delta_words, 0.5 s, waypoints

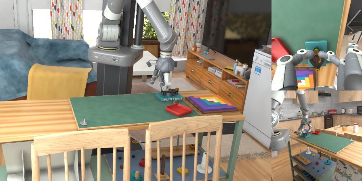R 181 586 1637, 0 100 0, -22 0 98, 10, tips 0 -19 158, 30 108 170, 0 15 160, -30 107 170. Base. Camera 1494, 2 35 94, 100 -6 0

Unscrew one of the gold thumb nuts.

R right 1 near 1 cw 35 open 6t500497500i500499500m500503500r500500500 B500500500
